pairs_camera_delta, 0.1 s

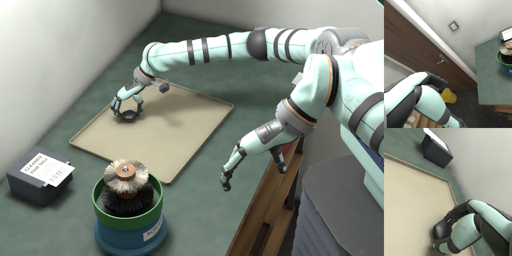R -183 -41 1778, 0 76 65, -98 14 -17, 40, tips 13 13 105, 18 65 106, 3 65 106. L 102 76 998, 0 76 64, 95 -19 23, 81, tips 13 10 103, 18 -89 104, 3 -90 105. Base. Camera 1147, 0 -76 -64

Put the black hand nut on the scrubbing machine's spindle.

R: position x=+0 y=+2 z=+1 rotation rx=+0.1 ry=-0.1 rz=-0.1 grip=-9 thumb thumb_x=+1 thumb_y=+10 thumb_z=-2 index index_x=+0 index_y=-5 index_z=-1 middle middle_x=+0 middle_y=-3 middle_z=-1 | L: position x=+0 y=+0 z=+0
